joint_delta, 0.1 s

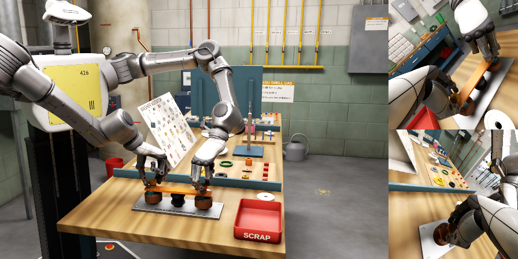R joints 100 38 -119 117 38 -16 63, 521 55 872, -1 -1 -100, 26 96 -2, 24, tips 15 29 134, 25 68 135, 7 70 135, -11 45 61. L joints 92 52 -122 81 -13 33 92, 666 147 874, 0 0 -100, -18 98 0, 25, tips 15 -29 134, 26 -71 136, 7 -70 134, -11 -46 62. Torso joints 685. Base. Camera 1366 -557 1324, -70 67 -26, 69 72 -1

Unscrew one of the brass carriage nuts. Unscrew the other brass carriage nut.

R404508612565425202734508t500497499i500506500m500504500r500499506 L472437533349480747301510t499504500i500495500m500493501r500501506 T499 B500500500
